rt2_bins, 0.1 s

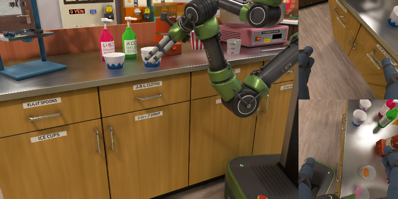R 247 -211 1178, 65 11 -76, 44 -86 25, 126, tips 0 -75 146, 12 74 147, -12 74 147. L 647 162 989, 67 -28 -69, -34 -94 5, 126, tips 0 75 145, 12 -74 147, -12 -74 147. Camera 717 1105 1184, -4 -93 -37, -100 5 -4

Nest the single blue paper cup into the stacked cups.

0 128 128 128 128 128 128 0 128 128 128 128 128 128 128 128 128 133 113 138 130 124 125 0 128 128 128 128 128 128 128 128 128
